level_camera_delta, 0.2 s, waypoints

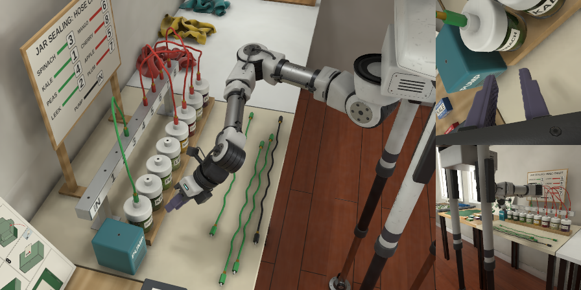R -116 964 784, -65 76 -7, 53 52 67, 26. Base. Camera 1896, 0 69 73, 100 0 0

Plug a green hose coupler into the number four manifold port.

R552530507435515463500 B500500500
